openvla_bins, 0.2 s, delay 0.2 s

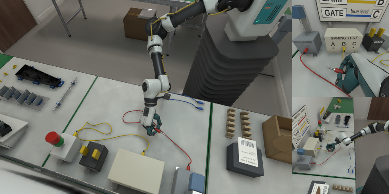R 54 169 769, 44 74 50, -62 66 -43, 3, tips 17 33 107, 19 57 108, 7 45 65, -10 42 57, -22 41 52. Base. Camera 1587, 0 -56 -83

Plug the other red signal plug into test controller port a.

129 135 120 127 154 167 0 128 128 128 128 127 128 128 128 128 128 128 129 128 128 128 128 128 128
